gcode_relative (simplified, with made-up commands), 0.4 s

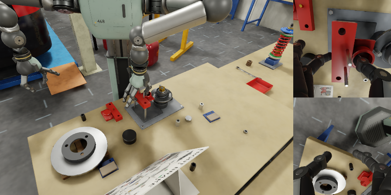R 374 -343 192, 0 -1 -100, -91 42 0, 41, tips 0 -30 145, 23 102 129, 0 29 146, -23 103 129. L 376 143 134, -1 0 -100, -57 82 1, 35, tips 0 27 145, 23 -77 145, 0 -25 146, -23 -89 140. Base. Camera 1016 174 707, -74 0 -67, -1 100 1

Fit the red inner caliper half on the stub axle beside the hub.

T1 G91 G1 X0.0 Y0.0 Z0.0 A0.0 B0.0 C0.0 S41.2
T2 G91 G1 X-0.5 Y-0.3 Z-32.0 A0.0 B0.0 C0.0 S20.1
